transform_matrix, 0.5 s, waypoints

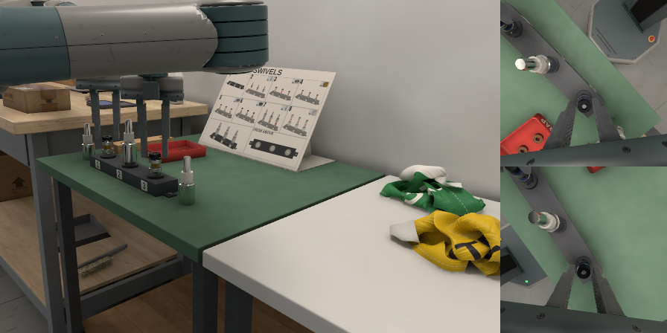R 496 -133 90, 0 0 -100, 80 -60 0, 34. L 482 86 90, 0 0 -100, -85 52 0, 34. Base. Camera 47 -940 323, 65 71 -28, 74 -67 4
right matrix: 0.595 0.804 -0.002 0.496 0.804 -0.595 -0.003 -0.133 -0.003 0.000 -1.000 0.090; gripper: 0.034
left matrix: -0.524 -0.852 -0.003 0.482 -0.852 0.524 0.003 0.086 -0.001 0.004 -1.000 0.090; gripper: 0.034
base: 0.000 0.000 0.000

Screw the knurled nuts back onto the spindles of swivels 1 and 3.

right matrix: 0.515 0.857 -0.002 0.496 0.857 -0.515 -0.003 -0.133 -0.004 -0.001 -1.000 0.090
left matrix: -0.436 -0.900 0.000 0.482 -0.900 0.436 0.001 0.086 -0.001 0.001 -1.000 0.090
